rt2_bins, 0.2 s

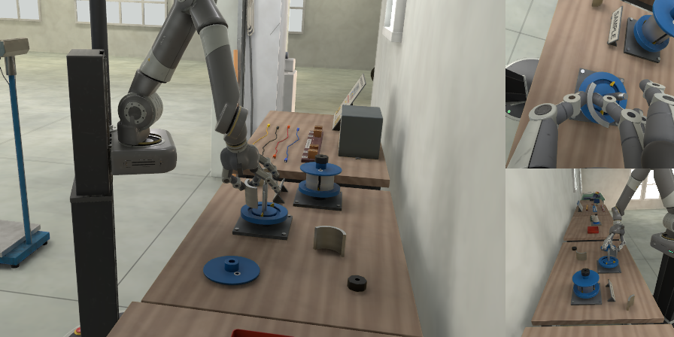R 365 -186 964, 28 46 -84, 95 -27 17, 3, tips 0 -15 175, 30 95 176, 0 11 176, -30 95 176. Base. Camera -3 -1668 1508, 24 92 -31, 97 -24 4

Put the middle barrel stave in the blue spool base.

0 130 128 122 128 128 128 255 128 128 128 128 128 128 128 128 128 128 128 128 128 128 128
